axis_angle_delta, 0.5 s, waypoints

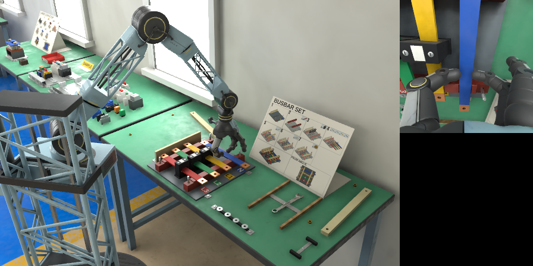R 446 -514 48, 0 2 -100, 82 -58 -1, 21, tips 0 -24 159, 30 96 176, 0 21 161, -30 95 176. Base. Camera -1123 -823 1066, 84 23 -49, 24 -97 -4

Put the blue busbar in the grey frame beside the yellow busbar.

position: 0.4 0.7 0.0; rotation: 0.44 -0.32 -0.84 0.1; gripper: 2.1; thumb: 0.0 -0.1 0.0; index: 0.0 0.0 0.0; middle: 0.0 0.1 0.0; ring: 0.0 0.0 0.1
base: 0.0 0.0 0.0
